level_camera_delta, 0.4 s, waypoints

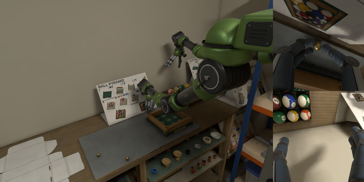R 277 452 1401, -35 94 -1, -77 -30 -56, 126, tips 0 -75 146, 12 74 147, -12 74 147. L 60 706 1161, -1 100 0, 66 1 75, 17, tips 0 17 146, 12 -17 147, -12 -18 147. Base. Camera 741, -3 43 90, 100 8 0

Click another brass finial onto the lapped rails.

R500500500m500500500 L500501500500500500483t500490497i500508498m500507498 B500500500
